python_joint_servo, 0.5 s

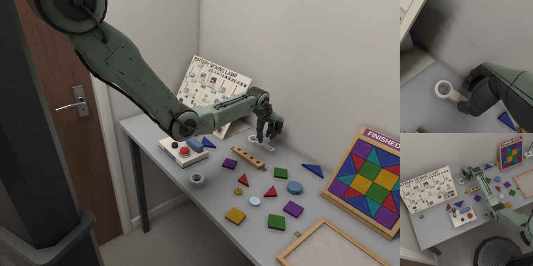R joints 24 29 64 1 -56 -1, 723 -264 52, 0 0 -100, 92 -39 0, 38, tips 20 27 149, 31 85 150, 8 85 150, -14 49 79. Torso joints 785. Base. Camera -281 -465 704, 74 39 -54, 47 -88 2
arm.servo_j([0.422, 0.506, 1.115, 0.016, -0.977, -0.023])
arm.gripper.move(0.038)
arm.move_thumb(0.020, 0.027, 0.149)
arm.move_index(0.031, 0.085, 0.150)
arm.move_middle(0.008, 0.085, 0.150)
arm.move_ring(-0.014, 0.049, 0.079)
torso.move(0.785)
base.move(0.000, 0.000, 0.000)

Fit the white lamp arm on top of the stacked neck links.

arm.servo_j([0.419, 0.513, 1.019, 0.014, -0.885, -0.022])
arm.gripper.move(0.039)
arm.move_thumb(0.019, 0.028, 0.149)
arm.move_ring(-0.014, 0.048, 0.079)
